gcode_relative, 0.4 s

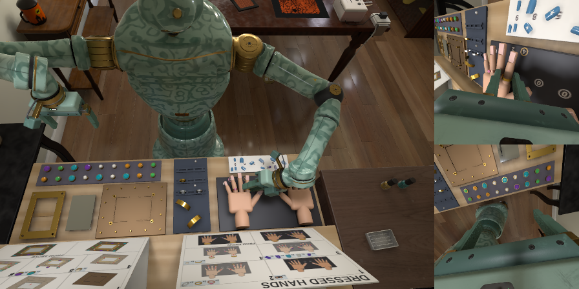R 367 -294 1045, 0 0 -100, 0 -100 0, 110. L 513 247 839, -6 -64 -77, 7 76 -64, 26. Base. Camera 784 75 1682, -47 7 -88, 5 100 5

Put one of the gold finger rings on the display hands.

T2 G91 G1 X1.4 Y7.6 Z10.3 A0.0 B0.0 C0.0 S26.9
